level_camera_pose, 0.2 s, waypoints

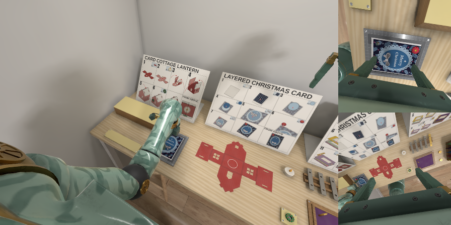R 461 242 315, 0 100 0, 79 0 -62, 110. L 0 615 409, -3 100 -3, 56 4 83, 94. Base. Head 29 46. Camera 659, 0 72 70, 100 0 0
R615560329500600500579500438110 L500654352497600497556504583094 B500500500 E500500

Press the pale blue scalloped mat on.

L500655352498600497549504587094
